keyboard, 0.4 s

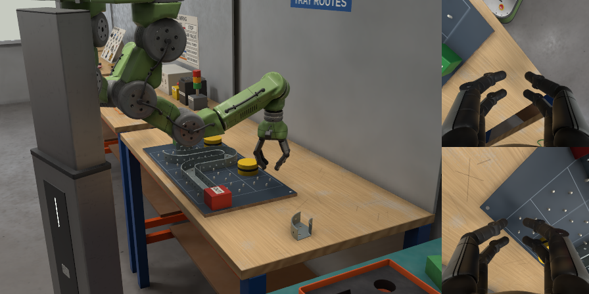R 153 564 1412, -2 100 1, -97 -2 25, 25, tips 18 -20 146, 18 20 147, -18 20 147, -18 -20 147. L -356 529 1916, 0 100 0, -96 0 29, 30, tips 18 23 146, 18 -23 147, -18 -23 147, -18 23 147. Base. Camera 1475, -1 34 94, 100 2 0

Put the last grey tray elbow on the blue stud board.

R> d30 f2 s113 q1 L> x1
